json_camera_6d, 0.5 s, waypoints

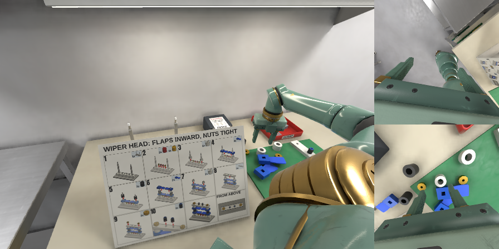R 324 68 719, -1 81 59, 99 9 -11, 56. L -483 173 41, 0 81 58, 66 -44 61, 110. Base. Head -49 35. Camera 566, 0 -81 -58
{"right": {"position": [0.324, 0.068, 0.719], "rotation": [0.147, -0.582, 0.800, 0.989, 0.093, -0.115], "gripper": 0.056}, "left": {"position": [-0.483, 0.173, 0.041], "rotation": [-0.752, -0.383, 0.537, 0.659, -0.437, 0.612], "gripper": 0.110}, "base": [0.000, 0.000, 0.000], "head": [-0.850, 0.619]}

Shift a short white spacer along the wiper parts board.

{"right": {"position": [0.337, 0.073, 0.723], "rotation": [0.199, -0.570, 0.798, 0.980, 0.121, -0.158], "gripper": 0.056}, "left": {"position": [-0.484, 0.173, 0.041], "rotation": [-0.752, -0.383, 0.537, 0.659, -0.437, 0.612], "gripper": 0.110}, "base": [0.000, 0.000, 0.000], "head": [-0.848, 0.620]}
